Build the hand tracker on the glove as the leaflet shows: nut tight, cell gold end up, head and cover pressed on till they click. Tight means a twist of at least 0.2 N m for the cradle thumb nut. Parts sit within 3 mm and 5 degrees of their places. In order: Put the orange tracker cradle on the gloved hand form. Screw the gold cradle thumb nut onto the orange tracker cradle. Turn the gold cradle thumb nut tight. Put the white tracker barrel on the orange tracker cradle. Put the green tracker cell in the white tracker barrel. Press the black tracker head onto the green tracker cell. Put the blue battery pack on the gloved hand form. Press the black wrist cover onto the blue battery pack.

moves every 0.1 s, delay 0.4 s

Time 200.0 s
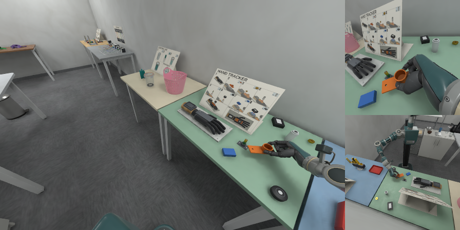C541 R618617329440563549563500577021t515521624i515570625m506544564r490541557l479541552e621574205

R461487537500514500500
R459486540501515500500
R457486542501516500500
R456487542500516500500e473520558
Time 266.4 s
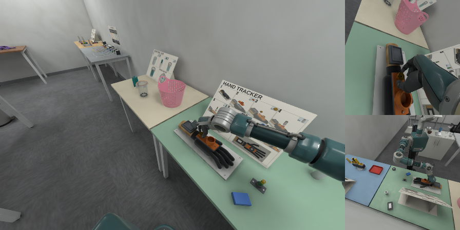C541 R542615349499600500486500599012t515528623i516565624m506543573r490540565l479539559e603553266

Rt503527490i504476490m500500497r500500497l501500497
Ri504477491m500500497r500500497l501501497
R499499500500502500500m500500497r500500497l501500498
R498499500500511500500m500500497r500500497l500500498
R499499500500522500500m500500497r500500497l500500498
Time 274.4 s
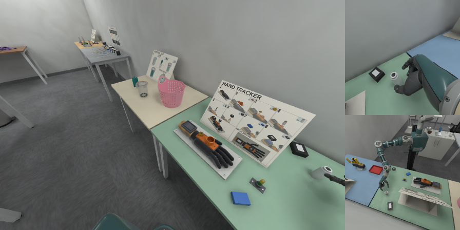C541 R665614293507565576600500490035t515512624i515582626m506543574r490540566l479539559e620559183

R502515512t500502500i500498500m499500500r500501500l500499500
R502514513501501500500t500508499i500492499m500500499r500500499l500500499
R501510512t499499500i499499500m500500501r500500501l500500501
R500508509t500503500i500495500
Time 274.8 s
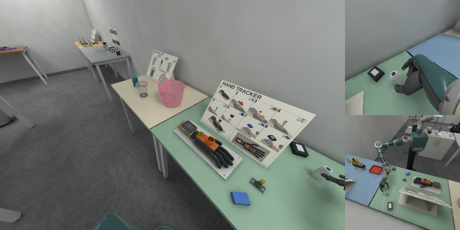C541 R666619296507565576600500491031t515515624i515579626m506543574r490540566l479539559e620560185

R499504506t500502501i500497501r500500501
R499502504i500496500
Rt500504500i500495500
R499500500t500505500i500494500
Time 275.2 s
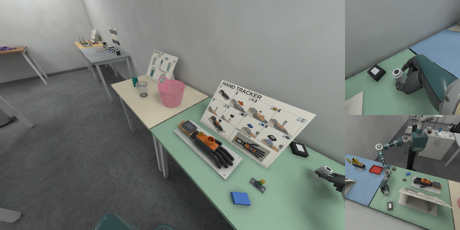C541 R667624300508564576599500490022t515521624i515572625m506543573r490540565l478539559e622563191

Rt500505500i500499500
Rt500507499i501493498r500500499
Rt501514496i502486495m500500497r500500497l501500498
Rt501519494i503479493
Rt501519494m500500497r500500497l501501497
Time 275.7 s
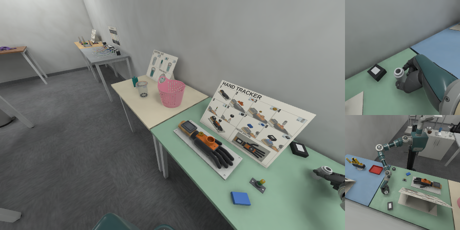C541 R667625302508564576599500490017t515524625i515568626m506543574r490540566l478539559e622564194

R494492499500499500500t501520494m500500497r500500497
R487481498m500500497l501500498
R476471497500498500500m500500497r500500497l500500498
R462468496500496500500m500500497l500500498
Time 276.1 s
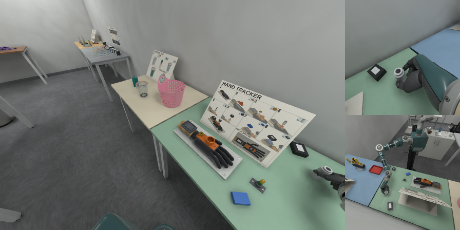C541 R667625302508564576599500490015t516525624i515567625m506543571r490540564l479539557e622564194

R452469495500495500500
R447471494500495500500m500500497r500501497l500501498
R448474494500495500500
R450476495500495500500
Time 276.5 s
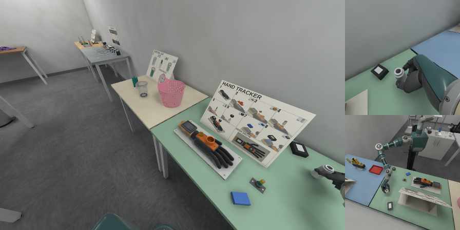C541 R661618301506565576600501492015t515525624i515567625m507543568r490540560l479540555e621561188

R455480495500495500500m500501498r500501498l500501498
R461485496500496500500
R473490497
hold
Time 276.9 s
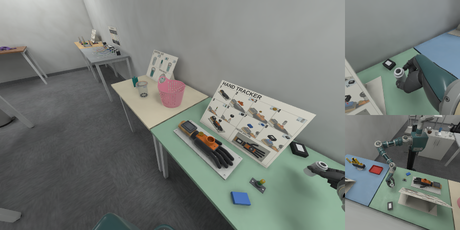C541 R643608299502565576600500497015t515525624i515567625m507543565r490541558l478541553e620559183

R496499500
hold
hold
hold
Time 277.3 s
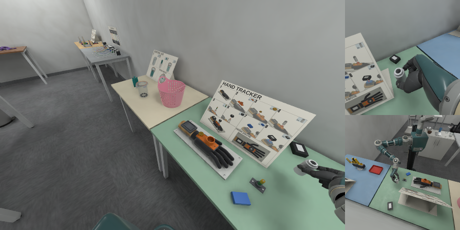C541 R628601297498565576600500502015t515525624i515567625m507544563r490542556l478542551e619558181

B498506500
B495517500
B491532500
B487544500
B484554500
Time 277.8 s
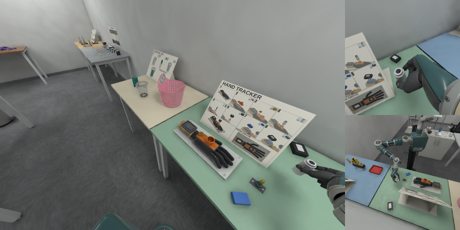C541 R627602298498565576600500502015t515525624i515567625m507544563r490542556l478542551e619558181

B482561500
B481565500
B480566500
B480564500
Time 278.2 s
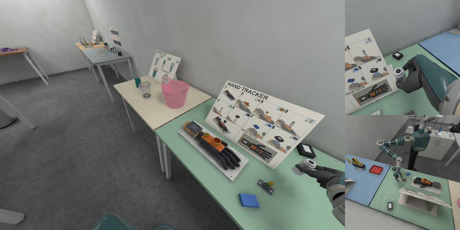C541 R626602298498565576600500503015t515525624i515567625m507544563r490542556l478542551e616558182

B482560500
B484553500
B487544500
B491532500
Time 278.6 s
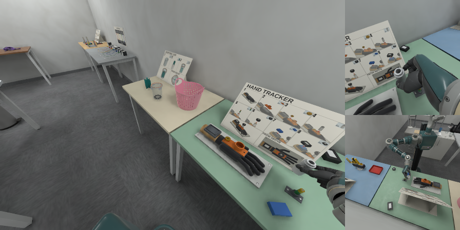C541 R627601298498565576600500502015t515525624i515567625m507544563r490542556l478542551e619558181

B495519500
hold
hold
hold
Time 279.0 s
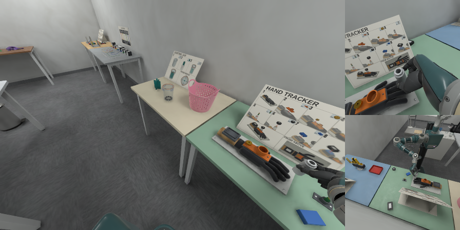C541 R628602297498565576600500502015t515525624i515567625m507544563r490542556l478542551e620558181

hold
hold
hold
hold
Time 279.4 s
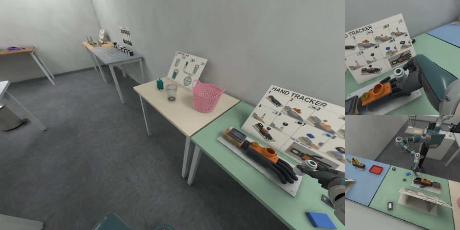C541 R628602297498565576600501502015t515525624i515567625m507544563r490542556l478542551e619558181

hold
R492493513500498500500
R485486526500496500500
R479480538500494500500
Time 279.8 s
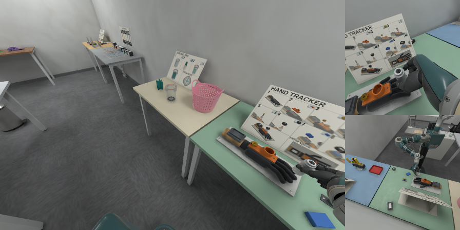C541 R627602298498565576600500502015t515525624i515567625m507544563r490542556l478542551e619558181

R478480540500494500500
R479484538501494500500
R481492533501495500500
R487504522500497500500
